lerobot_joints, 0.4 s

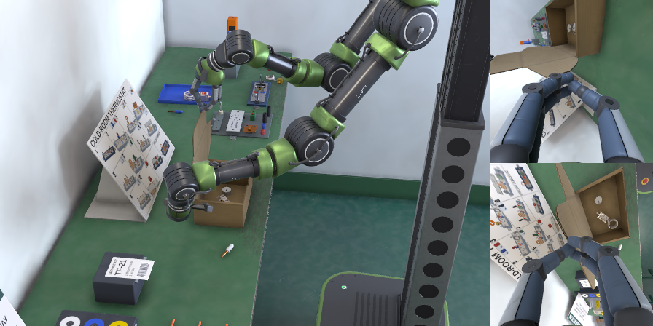R joints -38 33 88 -37 -83 -134, 628 109 1128, 21 2 -98, -95 25 -20, 0, tips 0 -4 144, 12 3 146, -12 3 145. L joints 32 34 55 22 -90 -121, 616 380 978, 14 -86 -49, 12 51 -85, 0, tips 0 3 144, 12 -5 146, -12 -5 146. Torso joints 739. Base. Camera 170 1815 2068, 16 -82 -54, -98 -19 0
{"right_j1.pos": -38.4, "right_j2.pos": 33.3, "right_j3.pos": 88.0, "right_j4.pos": -36.9, "right_j5.pos": -83.3, "right_j6.pos": -134.1, "right_grip.pos": 0, "right_thumb_x.pos": 0.0, "right_thumb_y.pos": -3.8, "right_thumb_z.pos": 143.9, "right_index_x.pos": 11.5, "right_index_y.pos": 3.0, "right_index_z.pos": 145.5, "right_middle_x.pos": -11.5, "right_middle_y.pos": 2.8, "right_middle_z.pos": 144.7, "left_j1.pos": 32.4, "left_j2.pos": 34.0, "left_j3.pos": 55.4, "left_j4.pos": 22.2, "left_j5.pos": -90.4, "left_j6.pos": -120.6, "left_grip.pos": 0, "left_thumb_x.pos": 0.0, "left_thumb_y.pos": 3.1, "left_thumb_z.pos": 144.5, "left_index_x.pos": 11.5, "left_index_y.pos": -5.0, "left_index_z.pos": 146.1, "left_middle_x.pos": -11.5, "left_middle_y.pos": -5.0, "left_middle_z.pos": 146.1, "t1.pos": 738.9, "forward.pos": 0.0, "left.pos": 0.0, "turn_left.pos": 0.0}

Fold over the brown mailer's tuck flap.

{"right_j1.pos": -40.6, "right_j2.pos": 28.5, "right_j3.pos": 93.7, "right_j4.pos": -38.1, "right_j5.pos": -85.3, "right_j6.pos": -133.3, "right_grip.pos": 0, "right_thumb_x.pos": 0.0, "right_thumb_y.pos": 6.5, "right_thumb_z.pos": 139.2, "right_index_x.pos": 11.5, "right_index_y.pos": -4.6, "right_index_z.pos": 141.8, "right_middle_x.pos": -11.5, "right_middle_y.pos": -3.5, "right_middle_z.pos": 142.6, "left_j1.pos": 32.3, "left_j2.pos": 34.3, "left_j3.pos": 54.9, "left_j4.pos": 22.2, "left_j5.pos": -90.2, "left_j6.pos": -120.6, "left_grip.pos": 0, "left_thumb_x.pos": 0.0, "left_thumb_y.pos": 3.0, "left_thumb_z.pos": 144.0, "left_index_x.pos": 11.5, "left_index_y.pos": -3.2, "left_index_z.pos": 146.1, "left_middle_x.pos": -11.5, "left_middle_y.pos": -3.2, "left_middle_z.pos": 146.1, "t1.pos": 738.6, "forward.pos": 0.1, "left.pos": -0.1, "turn_left.pos": 0.0}
